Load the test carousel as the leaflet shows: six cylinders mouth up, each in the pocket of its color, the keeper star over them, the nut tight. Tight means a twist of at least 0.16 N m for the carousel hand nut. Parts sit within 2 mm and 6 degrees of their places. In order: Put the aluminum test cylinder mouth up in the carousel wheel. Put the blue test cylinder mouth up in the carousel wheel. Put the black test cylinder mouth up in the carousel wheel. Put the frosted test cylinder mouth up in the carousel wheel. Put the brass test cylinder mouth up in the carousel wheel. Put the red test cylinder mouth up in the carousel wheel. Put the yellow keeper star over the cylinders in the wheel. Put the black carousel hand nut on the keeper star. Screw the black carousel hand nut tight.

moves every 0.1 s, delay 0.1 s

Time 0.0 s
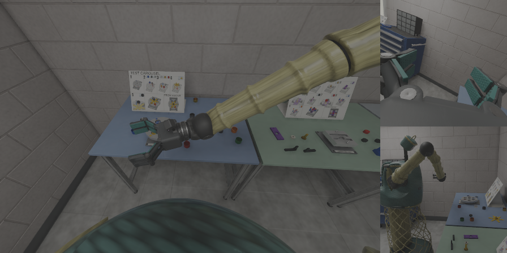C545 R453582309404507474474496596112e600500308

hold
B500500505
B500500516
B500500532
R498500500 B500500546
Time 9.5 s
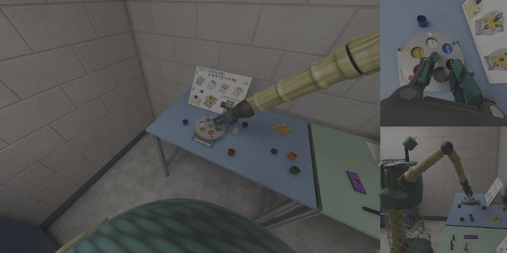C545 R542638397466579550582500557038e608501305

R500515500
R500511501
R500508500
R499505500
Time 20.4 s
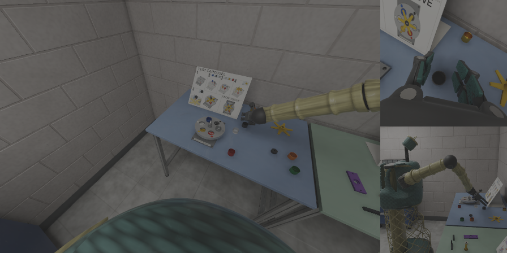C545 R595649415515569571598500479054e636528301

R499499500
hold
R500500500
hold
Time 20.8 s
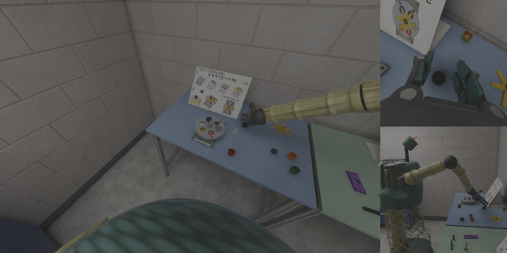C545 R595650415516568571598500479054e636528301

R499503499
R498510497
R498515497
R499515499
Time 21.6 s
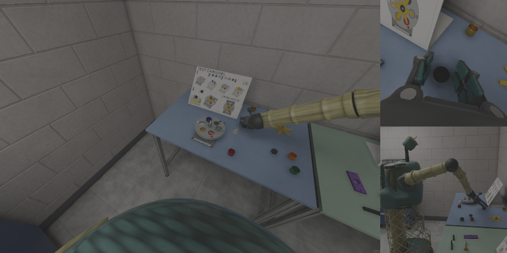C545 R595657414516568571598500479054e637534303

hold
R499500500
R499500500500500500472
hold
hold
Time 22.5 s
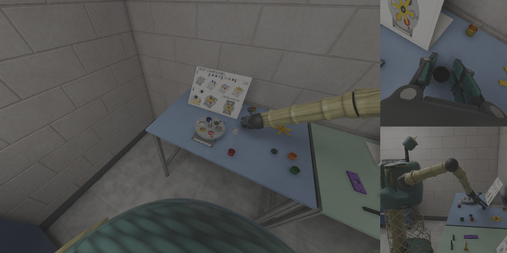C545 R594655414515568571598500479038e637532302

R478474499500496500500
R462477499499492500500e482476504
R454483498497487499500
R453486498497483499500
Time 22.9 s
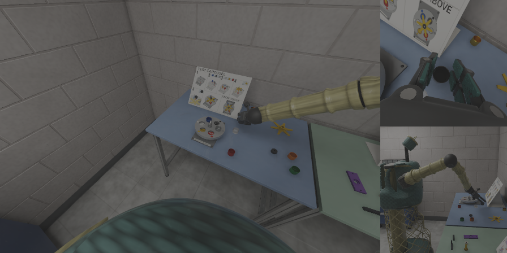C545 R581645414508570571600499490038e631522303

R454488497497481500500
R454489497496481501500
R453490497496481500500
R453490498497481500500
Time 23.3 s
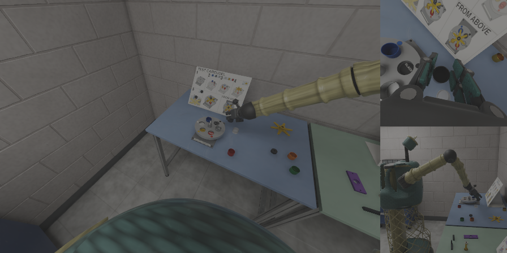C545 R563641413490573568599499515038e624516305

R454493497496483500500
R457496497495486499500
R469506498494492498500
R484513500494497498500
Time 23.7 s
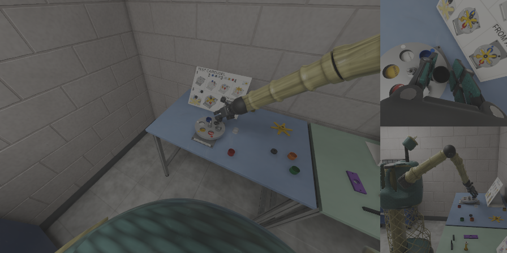C545 R543640411477578558593499538038e603505311

R495510500
R500503500
hold
hold
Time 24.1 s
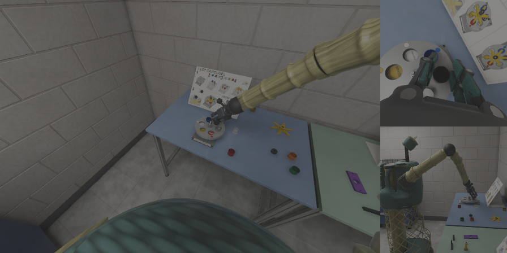C545 R541643411477580556592500538038e597505313

R499504500
R500508500
R501507500
R500505500e499504503
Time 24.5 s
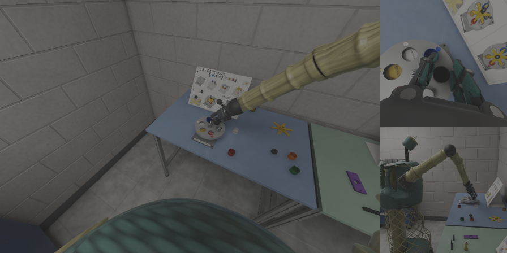C545 R542645411477580556592500538038e599507314

R499503500501500500500e503505502
R498503500502500501500e515512500
R500504499505500502500e540528497
R501505498508500504500e560544493
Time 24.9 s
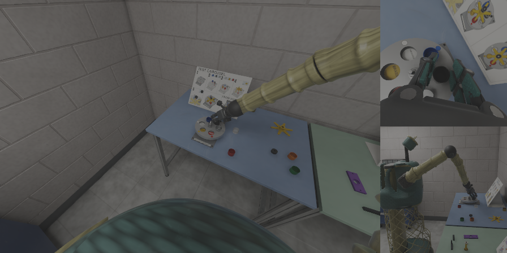C545 R542646411477578558592499538038e601509315

R501506497510500505500
R502505496510500505500
R501503497506500503500
hold
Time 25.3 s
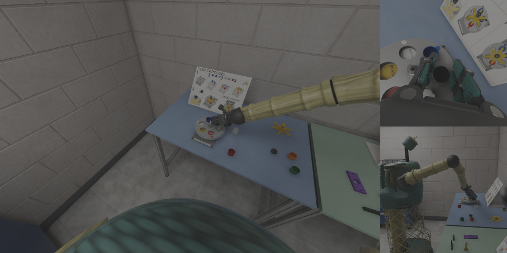C545 R542648410473569567593500538038e624527311

R499501500
hold
R500501500500500500510
hold
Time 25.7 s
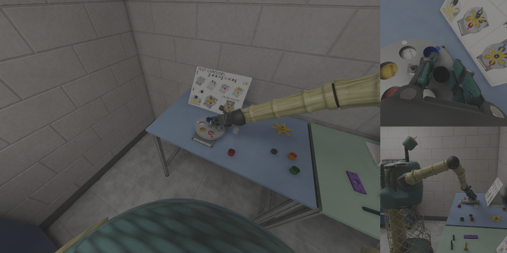C545 R542648410472568568592500538038e628530310

hold
hold
R500498500
R500490500
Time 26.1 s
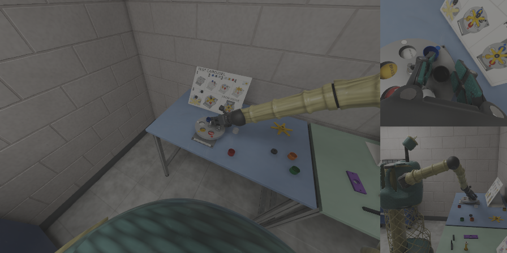C545 R542648410472568568592500538048e628530310

R502482499
R513482495500504500500
R525487492500508500500
R530495492499512500500
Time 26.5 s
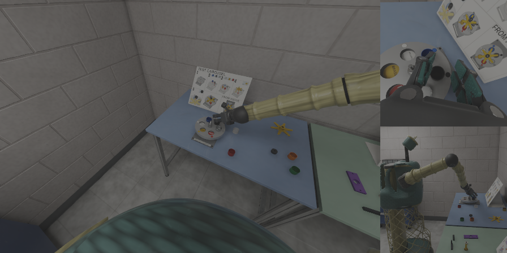C545 R547642408475568569594500534048e629525307

R528500492499515500500
R526503492500516500500
R526504492500517500500e507503495
R527505492499517500500
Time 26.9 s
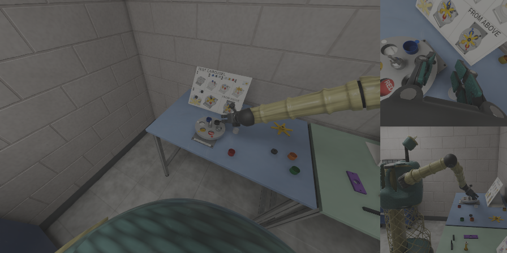C545 R559642405491569572599500513048e634525302

R527505493499516500500
R527508493499514499500
R526511492500511499500
R518515494500506500500
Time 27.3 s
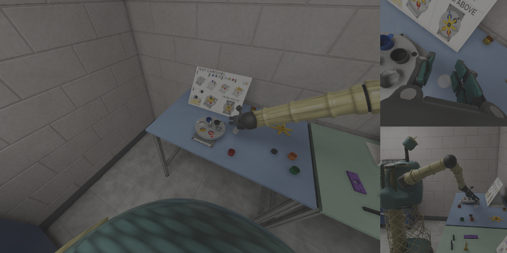C545 R573645401508569572599500489048e638527299

R508517498
R502511500
hold
hold
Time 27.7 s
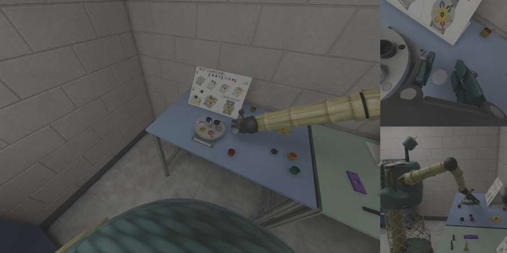C545 R575650400509569571599500487048e639531299

hold
hold
R499507500500500500506
R499514500
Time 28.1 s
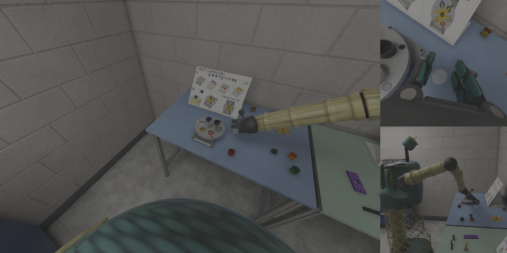C545 R575651400509569571599500487048e640532300

R500516500
R501513500
R500507500
hold
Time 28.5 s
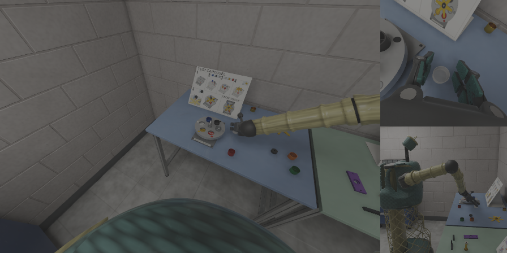C545 R575657400509569571599500487054e640536301

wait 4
R500499500
hold
hold
hold
R500500500500500500472
hold
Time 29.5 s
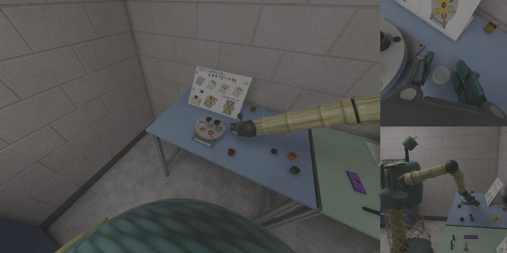C545 R575656400509569572599500487054e640537302

hold
hold
R499494500
R499484500
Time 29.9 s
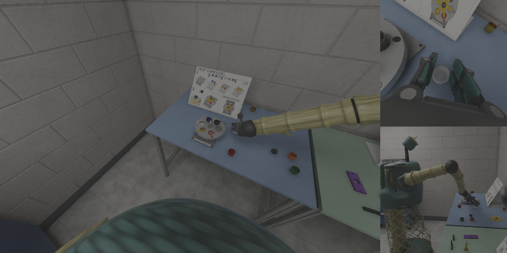C545 R575656400509569571599500487037e640536301

R491475502e490477499
R476470504499501500500e478472507
R463471507498503500500
R457474508498504500500
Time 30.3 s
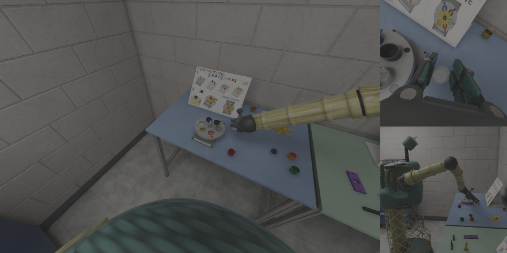C545 R568645402510570571599501486037e632526304

R456476508497505500500
R455477509497505500500
R455479509497505500500
R454479509497505501500
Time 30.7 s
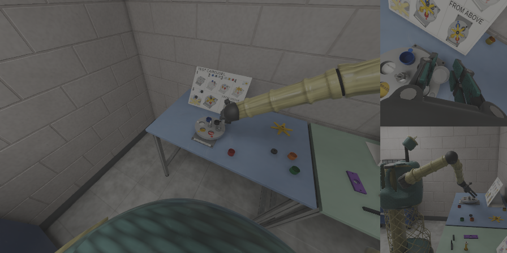C545 R549635406514573567598500479037e615517312

R454479509497505501500
R454480508497505501500
R456488508498505501500
R460501508498504501500
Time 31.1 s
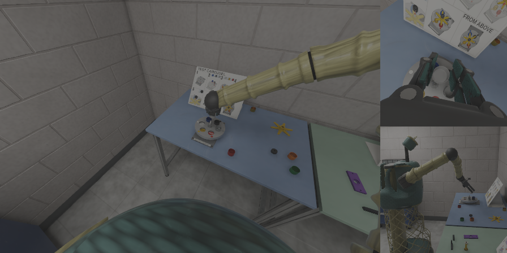C545 R531628409518576563596500472037e602513317

R470517506497502501500
R485531503496500501500e485518516
R497535501496499501500e493520513
R500529500497500502500
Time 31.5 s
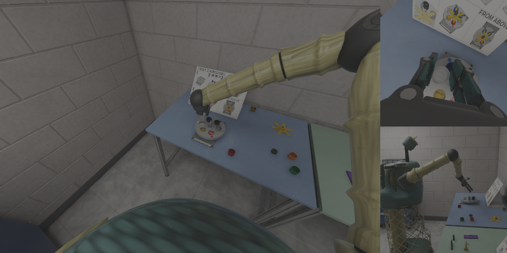C545 R519634411520579558595499468037e591518325

R500518499
R500507499
hold
hold
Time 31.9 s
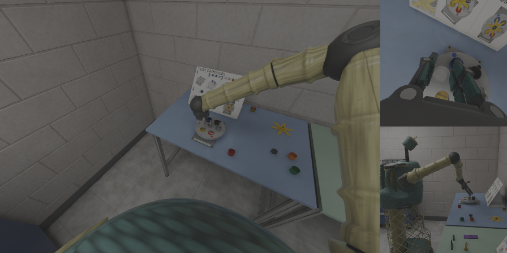C545 R518643411519581556595500468037e590523327

hold
R500503499
R501506499
R501507499
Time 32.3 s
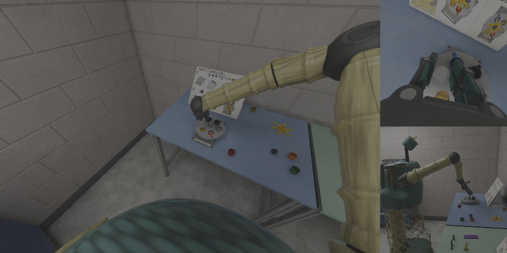C545 R519644411519581556595500468037e590524328

R500505500
R499504500
R499503500502500499500
R499503499506500498500
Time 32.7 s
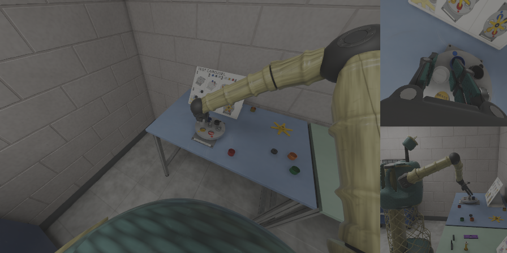C545 R519646411519580556595500468037e590525328

R499503497509500497500
R499505496510500497500
R499506496509500497500
R499503497506500498500
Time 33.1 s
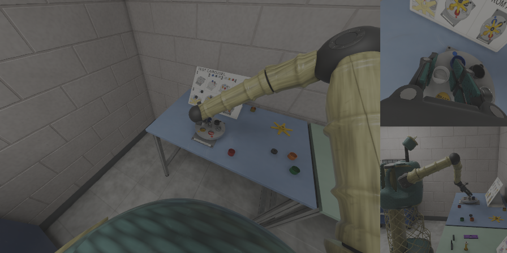C545 R518647410522572566595500469037e588526330

R499500499502500499500
hold
hold
R500500500500500500510
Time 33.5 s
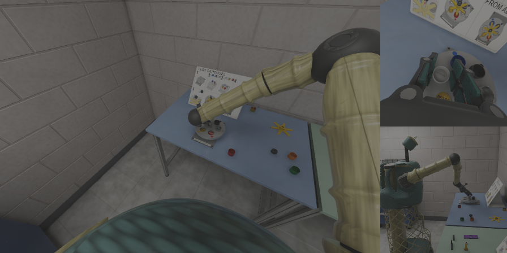C545 R518648409523569569595500469037e586527330

hold
hold
hold
R500494500
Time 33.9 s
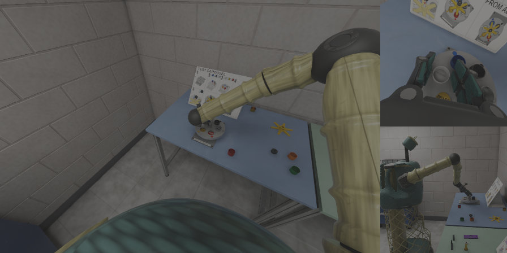C545 R518648409523569569595500469048e586527330

R500482500
R510474501
R527474503
R543483506e530485481
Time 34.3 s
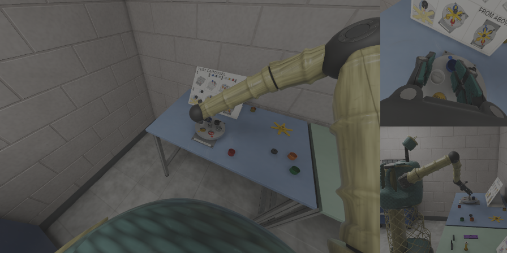C545 R524638410523569569595500469048e592520326

R552494507501500500500e534492482
R554501507501499500500
R553504507501499499500
R554506507
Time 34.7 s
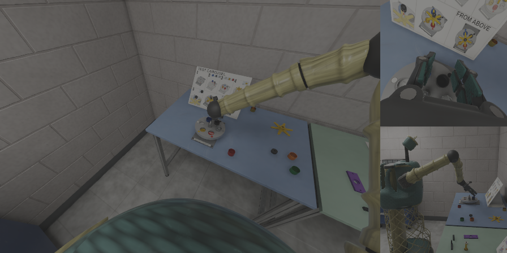C545 R546638413522568570595500470048e607519318

R554506507501500500500
R554506507501500500500
R554505507501499499500e530505482
R554505507501499499500e528505482
